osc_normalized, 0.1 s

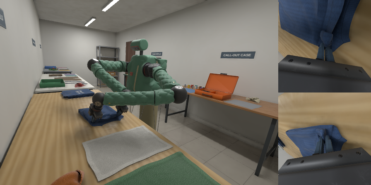R 545 306 835, 0 -51 -86, 1 86 -51, 8. L 753 307 838, 1 -50 -87, -1 87 -50, 5. Base. Camera 1086 1147 1264, -65 -72 -24, -75 66 6

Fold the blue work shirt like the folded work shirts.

[-0.001, -0.004, 0.003, 0.000, 0.000, 0.000, 0.46, 0.002, 0.002, -0.005, -0.001, 0.001, -0.014, 0.45, 0.000, 0.000, 0.000]
